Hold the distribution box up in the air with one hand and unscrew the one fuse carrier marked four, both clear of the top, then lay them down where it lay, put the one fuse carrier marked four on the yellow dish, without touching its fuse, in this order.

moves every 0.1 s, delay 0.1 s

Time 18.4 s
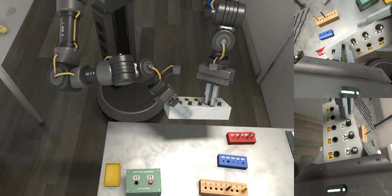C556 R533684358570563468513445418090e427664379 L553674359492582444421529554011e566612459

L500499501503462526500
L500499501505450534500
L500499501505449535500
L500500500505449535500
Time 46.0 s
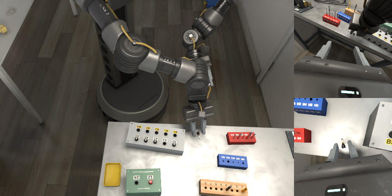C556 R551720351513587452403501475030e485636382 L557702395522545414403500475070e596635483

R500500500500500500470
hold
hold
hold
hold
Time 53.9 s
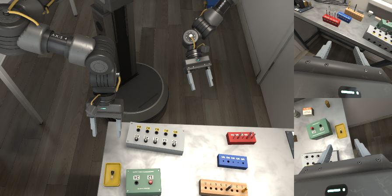C556 R464683331497587450400500506069e411600367 L557702395522545414403500475070e596635483

hold
hold
hold
hold
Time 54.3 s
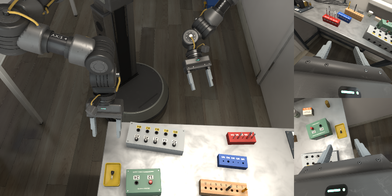C556 R464683331497587450400500506069e411600367 L557702395522545414403500475070e596635483

hold
hold
hold
hold
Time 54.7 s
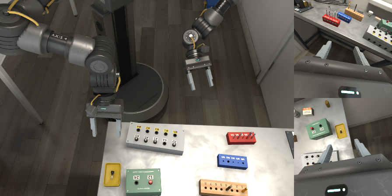C556 R464683331497587450400500506069e411600367 L557702395522545414403500475070e596635483

done
